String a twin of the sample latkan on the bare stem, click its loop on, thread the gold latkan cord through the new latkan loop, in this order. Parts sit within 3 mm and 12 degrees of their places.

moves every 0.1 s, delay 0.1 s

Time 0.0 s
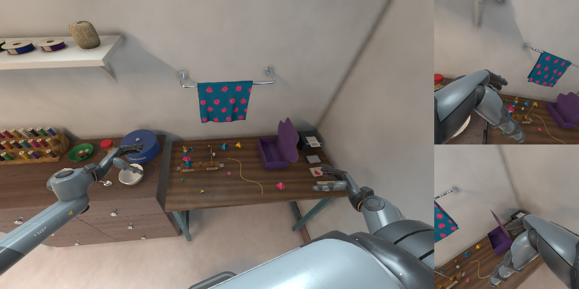C548 R597648340432552552563506577096t517487622i529606624m506607625r482607621e579608215 L423637354581552526526508404096t517513622i529394624m506393625r482393621e382589234

hold
R500502500 L500502500
R500506500e500506500 L500506500e500506500
R500512500e500513500 L500512500e499512500
R500517500e500519500 L500517500e499518500
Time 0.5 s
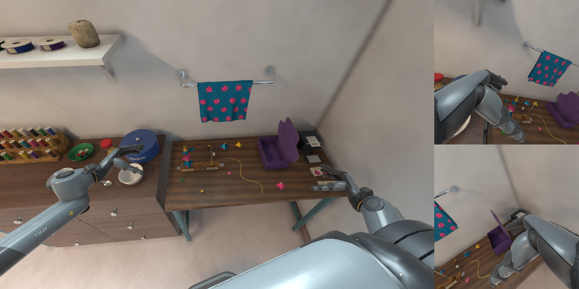C548 R597648340432552552563506577096t517487622i529606624m506607625r482607621e579607215 L423638354581552526526508404096t517513622i529394624m506393625r482393621e382589234

R500522500e500521500 L500522500e501522500
R500526500e500522501 L500527500e502525500
R500525500e500522501 L500526500e502524500
R500523500e500521500 L500522500e501522500
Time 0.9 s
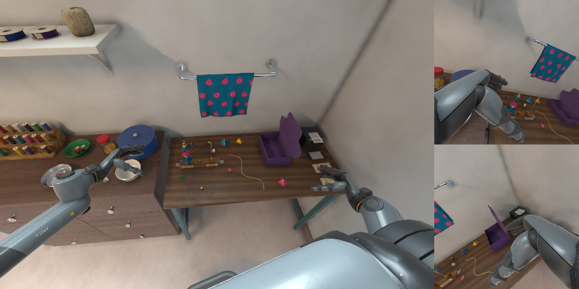C548 R597649340432552552563506577096t517487622i529606624m506607625r482607621e579607215 L423639354581552526527507404096t517513622i529394624m506393625r482393621e382589234

R500521500e500520500 L500520500e500520500
R500519500e500520500 L500519500e499519500
R500519500e500520500 L500519500e500520500
R500520500e500520500 L500520500e500520500
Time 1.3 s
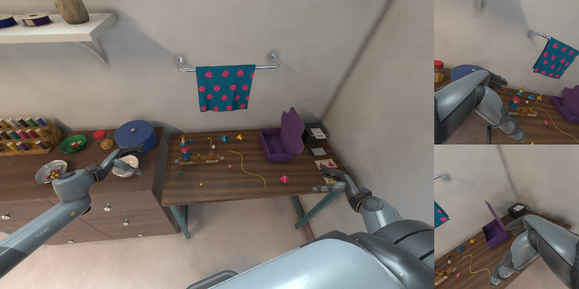C548 R597649340432552552563506577096t517487622i529606624m506607625r482607621e579607216 L423639354581552526527508404096t517513622i529394624m506393625r482393621e383589234

R500521500e500520500 L500521500e500521500
R500520500e500521500 L500520500e500520500
R500520499e500521499 L500519500e499520500
R500521499e500521500 L500521500e500521500
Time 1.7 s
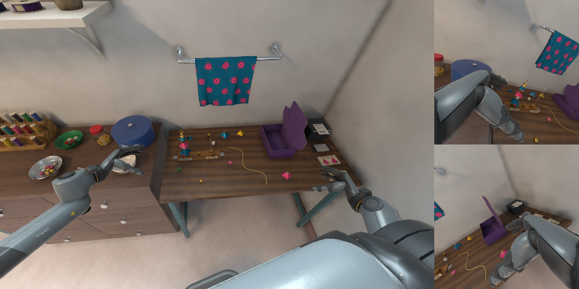C548 R597650340432552552563506577096t517487622i529606624m506607625r482607621e579607215 L423639354581552526526507404096t517513622i529394624m506393625r482393621e383589234

R500521500e500521500 L500521500e500521500
R500520500e500521500 L500520500e500521500
R500519500e500521500 L500519500e499520499
R500516500e500520499 L500517499e498518499
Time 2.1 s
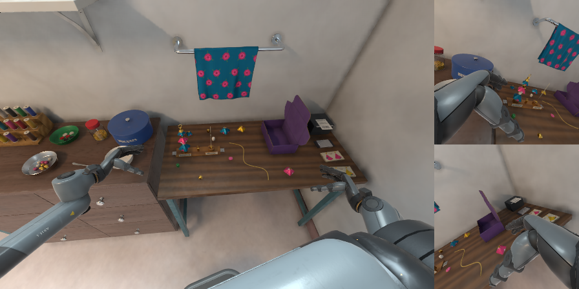C548 R597649340432552552563506577096t517487622i529606624m506607625r482607621e578608215 L423639354581552526526508404096t517513622i529394623m506393625r482393621e382590234

R500511500e501516499 L500511500e498513499
hold
L500501500
hold
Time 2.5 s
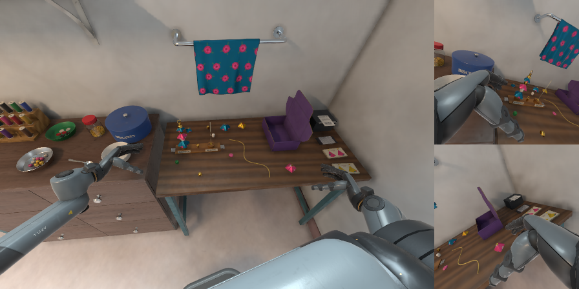C548 R597647340432552551563506577096t517487622i529606624m506607625r482607621e579608215 L423637354581552526526508404096t517513622i529394624m506393625r482393621e382589234

R500501500
hold
R499500501 L501500499
R493497506500498499500 L507494497503497499500
R485493513500496498500 L513486494508493498500
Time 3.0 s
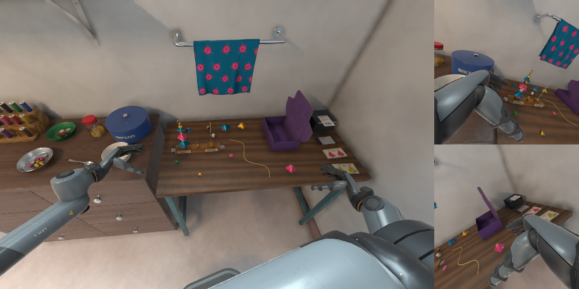C548 R597648340432552551563506578096t517487622i529606624m506607625r482607621e579608215 L424637354581552527527508404096t517513622i529394623m506393625r482393621e382589234

R474488521500494496500 L512475487511488498500
R466484526500492494500 L504465480512482498500
R461481527501491493500 L489463473510480501500
R458478526502491493500 L477466469506480504500
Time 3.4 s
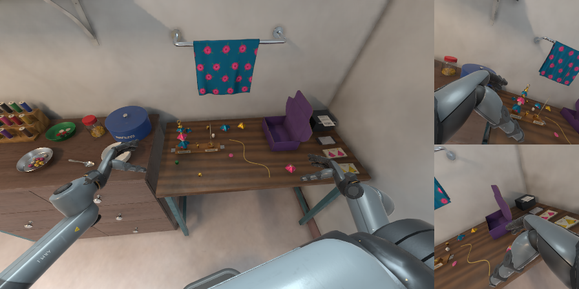C548 R584642350430557544555502584096t517487622i529606624m506607625r482607621e580610220 L426624348574544551547521414096t517513622i529394623m506393625r482393621e387599219

R457476524503492494500 L472471467503482505500
R457475521504492494500 L470476466500485506500
R456474517505492494500 L470480464498486507500e498478460
R455473513505492494500 L471481462497487507500
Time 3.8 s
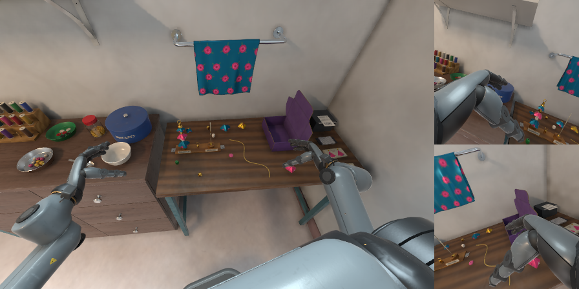C548 R566631359431561539543492590096t517487622i529606623m506607625r482607621e579615229 L413613334554549569565529429096t517513622i529394623m506393625r482393621e391599198

R455472509506492494500 L473483461496489508500
R455472506507492495500 L477485463495491508500
R455472503507492496500 L484489471495493507500
R455471500507493497500e495505510 L489493480496496505500
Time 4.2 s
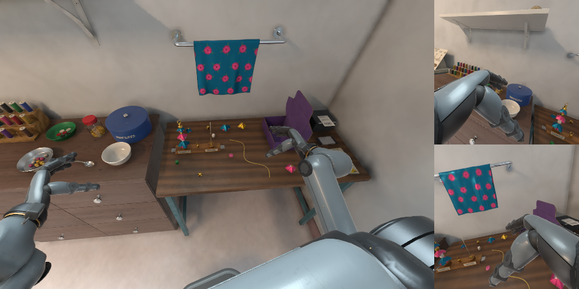C548 R546619363432563536532481593096t517487622i529606623m506607625r482607621e575619235 L402606318536558573572532438096t517513622i529394623m506393625r482393621e391585181

R458472496508493497500e502501507 L494497491498498502500
R460474493508493498500e501501505 L498499497
R469481493506494499500e498502504
R479487494504496500500e496502503
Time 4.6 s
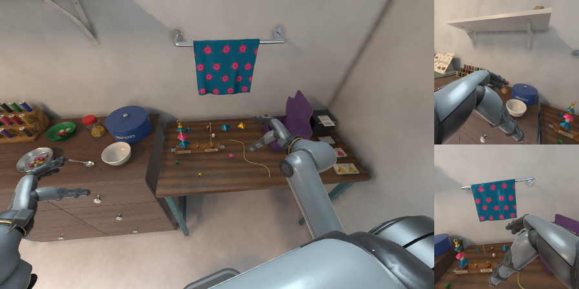C548 R528607360431562537521469593096t517487622i529606623m506607625r482607621e574620239 L399605314532561572573533440096t517513622i529394623m506393625r482393621e391579176

R489493497502497500500e498501501
Re500500501
R501500500500500500500
hold
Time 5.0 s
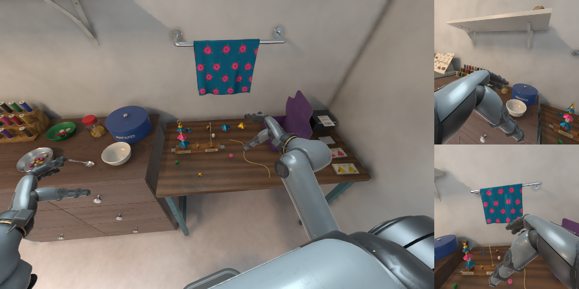C548 R524605359430562536518467593096t517487622i529606623m506607625r482607621e573621239 L399605314532561572573533440096t517513622i529394623m506393625r482393621e391579176

R500500500
L500500500
Le505508499
Le512519497
Le517525497
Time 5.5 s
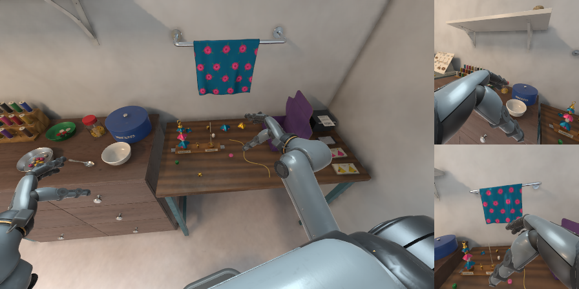C548 R524605359430562536518467592096t517487622i529606623m506607625r482607621e573621239 L399605314532561572573533440096t517513622i529394623m506393625r482393621e392581176

Le519526498
Le520527500
Le521527501
L500501500e523526502
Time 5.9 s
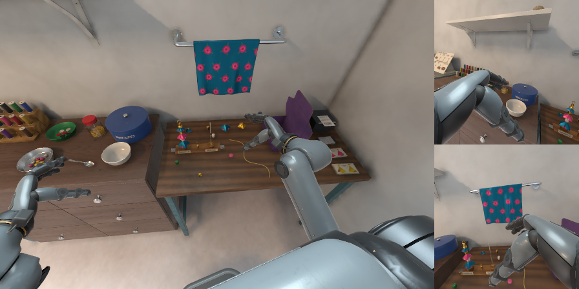C548 R524605359430562536518467592096t517487622i529606623m506607625r482607621e573621239 L399605314532561572573533440096t517513622i529394623m506393625r482393621e399592175

Le525526504
L501500500e519519504
Le509509503
hold
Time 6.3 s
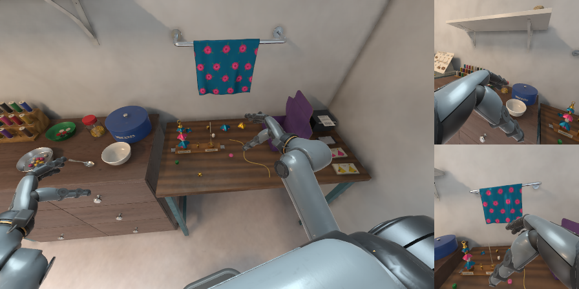C548 R524605359430562536518467592096t517487622i529606623m506607625r482607621e573621239 L399605314532561572573533440096t517513622i529394623m506393625r482393621e409602177

hold
hold
Re517494501
Re534486504
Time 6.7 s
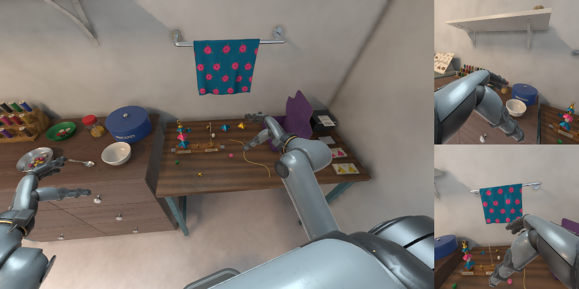C548 R524605359430562536518467592096t517487622i529606623m506607625r482607621e573621239 L399605314532561572573533440096t517513622i529394623m506393625r482393621e410602177

R501500500e540482505
R501500500e538481507
Re535480508
R500499501e531479508
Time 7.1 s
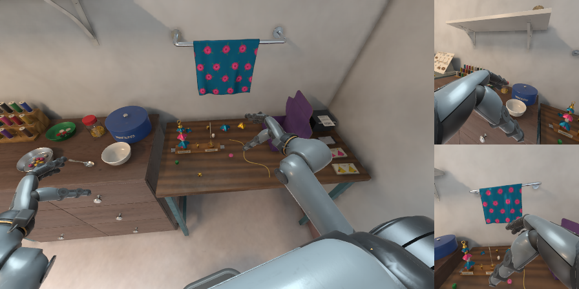C548 R524605359430562536518467593096t517487622i529606623m506607625r482607621e588614242 L399605314532561572573533440096t517513622i529394623m506393625r482393621e409602177

Re529478509
R500499500501500500500e526478509
R500500500e516486506
Re505495502
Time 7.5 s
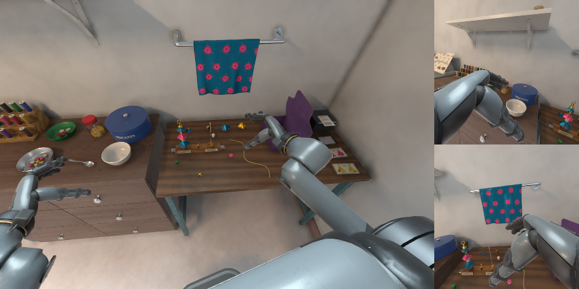C548 R524605359430562536518467593096t517487622i529606623m506607625r482607621e601605246 L399605314532561572573533440096t517513622i529394623m506393625r482393621e410602177

hold
hold
hold
B500500499
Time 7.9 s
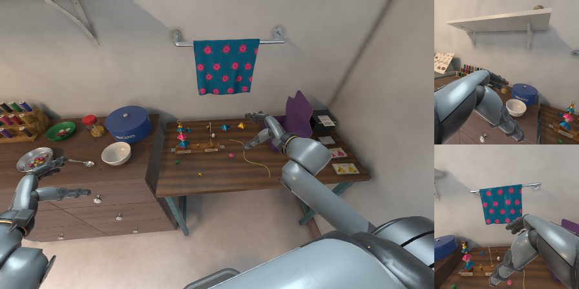C548 R524605359430562536518466592096t517487622i529606623m506607625r482607621e602603246 L399605314532561572573533440096t517513622i529394623m506393625r482393621e410602177

B500500494
B500500485
B500500473
R501500500 B500500463
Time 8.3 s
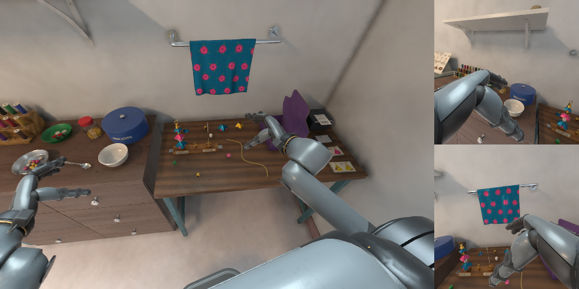C548 R524605359430562536518466592096t517487622i529606623m506607625r482607621e602603247 L399605314532561572573533440096t517513622i529394623m506393625r482393621e410602176

R502500500 L501500501 B500500454
B500500446
L501500500 B500500439
L501500500 B500500433
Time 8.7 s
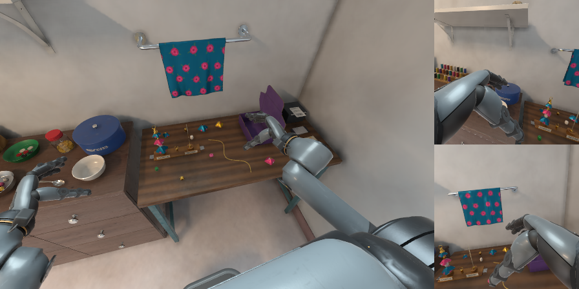C548 R524605359430562536518466592096t517487622i529606623m506607625r482607621e602603248 L399605314532561572573533440096t517513622i529394623m506393625r482393621e410602175

B500500428
R501500500500501500500 B500500423
B500500420
B500500419
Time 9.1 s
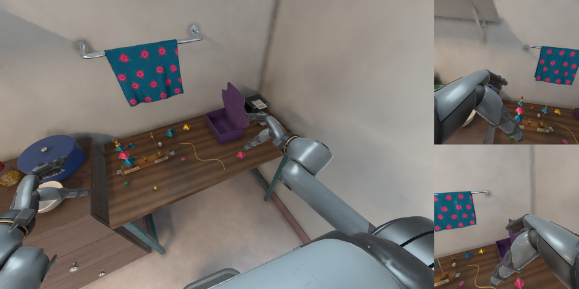C548 R525605359430562537519466592096t517487622i529606623m506607625r482607621e601603249 L400605314532561572573533440096t517513622i529394623m506393625r482393621e411603174

L500500500500501500500 B500500419
B500500420
L500500500 B500500423
B500500428
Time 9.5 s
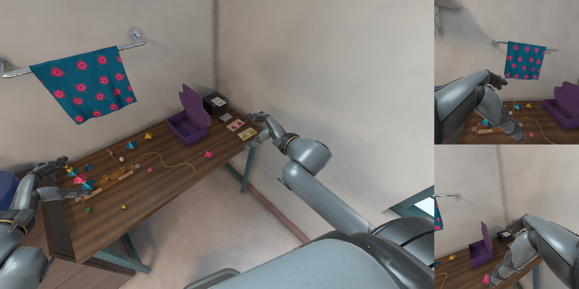C548 R525605359430562537519466592096t517487622i529606623m506607625r482607621e601604248 L400605314533561572572533439096t517513622i529394623m506393625r482393621e410602174

B500500433
B500500439
B500500447
B500500456
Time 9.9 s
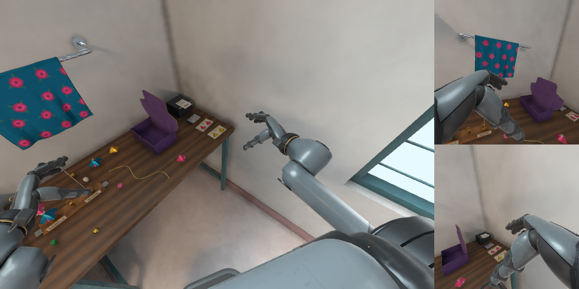C548 R525605359430561537519466592096t517487622i529606623m506607625r482607621e601604248 L400605314533561572572533439096t517513622i529394623m506393625r482393621e410602175

R499500500 L499500499 B500500464
B500500474
R499500500 B500500485
R498499500500499500500 L499500499500499500500
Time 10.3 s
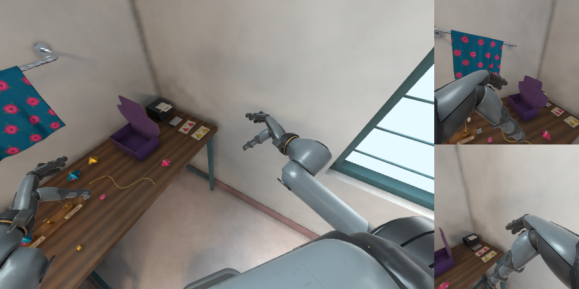C548 R524605359430561537519466592096t517487622i529606623m506607625r482607621e601604246 L399605314533561572572533439096t517513622i529394623m506393625r482393621e409602176

B506500507
R500500500 B515500520
R499501502 B525501534
R497502504 L497502503499500500500 B534502546
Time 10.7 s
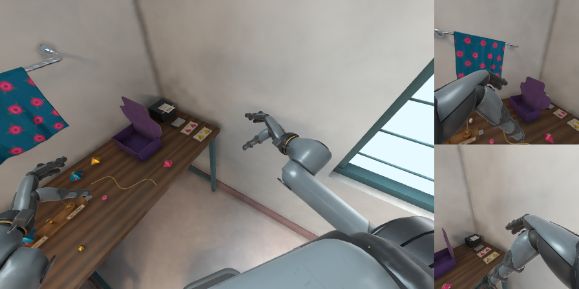C548 R524604359430561536518466592096t517487622i529606623m506607625r482607621e602603245 L399604314532561572573533440096t517513622i529394623m506393625r482393621e409603178

B543502555
R497501502 B549503561
B554503568
B558504574
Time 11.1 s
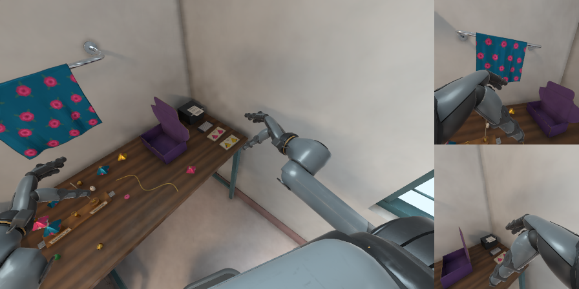C548 R523605359430561536518466592096t517487622i529606623m506607625r482607621e603604241 L399604314532562572573533440096t517513622i529394623m506393625r482393621e409602177

L498501500 B560504575
B560504576
B558504573
B554504568
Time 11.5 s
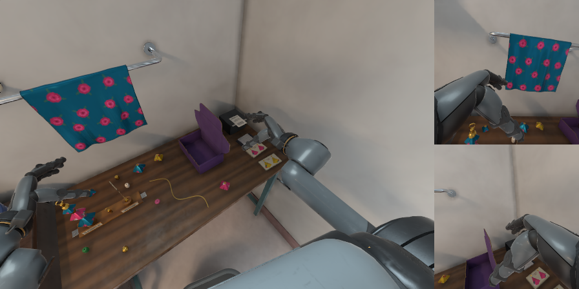C548 R524605359430561536518467593096t517487622i529606623m506607625r482607621e603604240 L399605313532562572573533440096t517513622i529394623m506393625r482393621e409602176

B548503561
L501499498 B542503552
B534502541
B525501530
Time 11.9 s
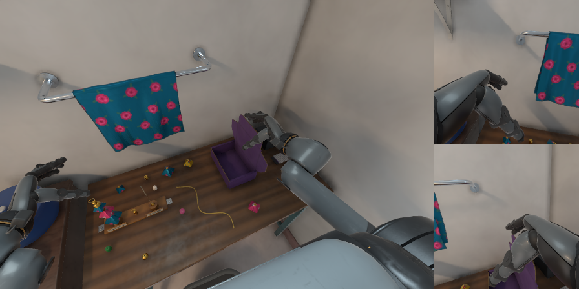C548 R524605359430562536518467593096t517487622i529606623m506607625r482607621e603604242 L399605313532562572573533440096t517513622i529394623m506393625r482393621e409602176

R502499498 B516501517
L502498498
R503499497 L502498499
hold
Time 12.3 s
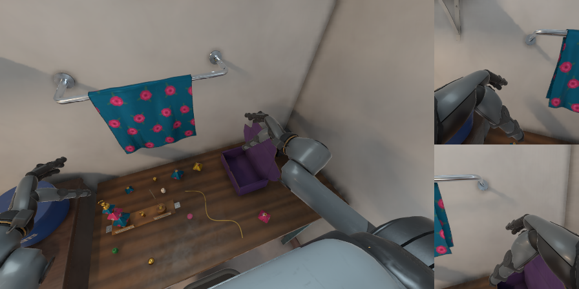C548 R524605359430562536518467593096t517487622i529606623m506607625r482607621e602603246 L399605314532562572573533440096t517513622i529394623m506393625r482393621e410602176

hold
R499500501
hold
hold
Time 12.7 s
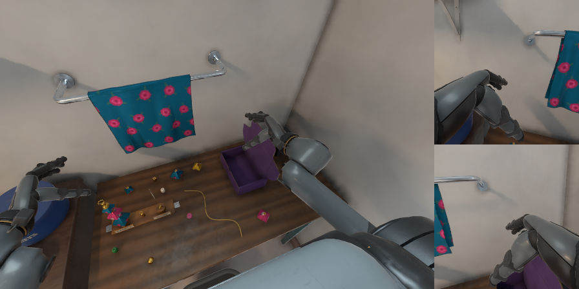C548 R524605359430562536518466592096t517487622i529606623m506607625r482607621e602603246 L399605314532562572573533440096t517513622i529394623m506393625r482393621e409602177

hold
hold
hold
R494508499497502499500 B500500500
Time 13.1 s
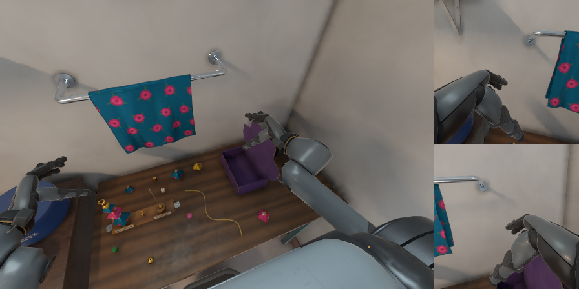C548 R524605359430561536518466592096t517487622i529606623m506607625r482607621e602603246 L399605314532562572573533440096t517513622i529394623m506393625r482393621e409602177

R487518497493504498500
R479526494489505497500
R471531490486506496500
R464530485484506495500
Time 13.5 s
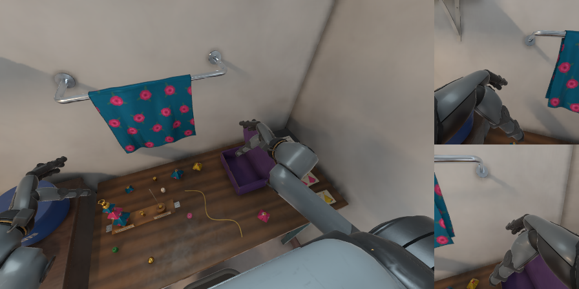C548 R517613357434568532523477595096t517487622i529606623m506607625r482607621e597608248 L399605314532562572573533440096t517513622i529394623m506393625r482393621e409602177

R460525482484505495500e474519520
R458518478486504494500e474517522
R458512475487503494500
R458505471488502494500
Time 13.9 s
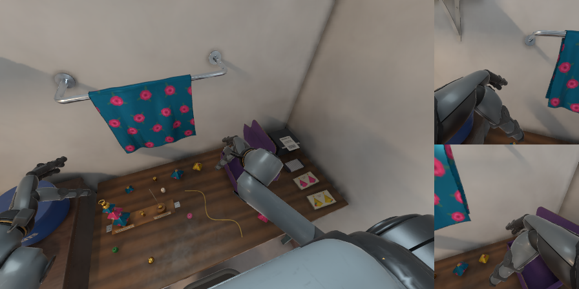C548 R500624348442579521529496596096t517487622i529606623m506607625r482607621e585617255 L399605314532562572573533440096t517513622i529394623m506393625r482393621e409602177

R459499469490501493500
R461493466491501493500
R464488465492500493500e461509519
R469485465494500493500e463506518
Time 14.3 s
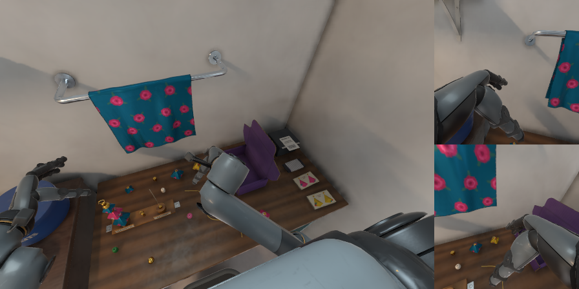C548 R484623333450586510532507594096t517487622i529606623m506607625r482607621e569624262 L399605314532562572573533440096t517513622i529394623m506393625r482393621e409602177

R474484467495500494500e464504513
R481486474496500496500e470502508
R488490482497500497500
R495495491
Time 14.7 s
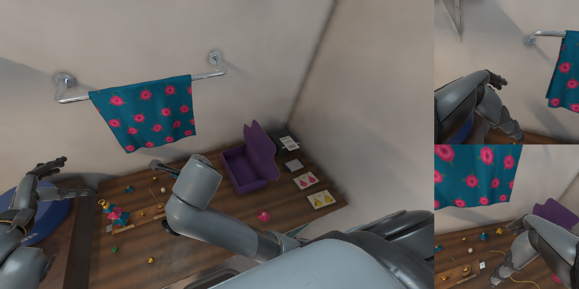C548 R474616321457590506534510594096t517487622i529606623m506607625r482607621e554626268 L399605314532562572573533440096t517513622i529394623m506393625r482393621e409602177

hold
hold
R500500501
hold
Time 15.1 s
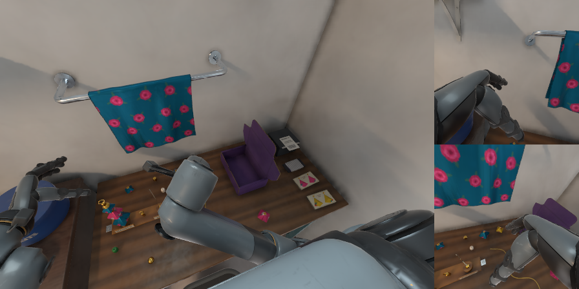C548 R473616319458591505534511594096t517487622i529606623m506607625r482607621e551626268 L399605314532562572573533440096t517513622i529394623m506393625r482393621e409602177

Rm500493500r500499500
Rm500467495r502480501
Rm500444474r504448488
Ri500499500m500448458r505437459
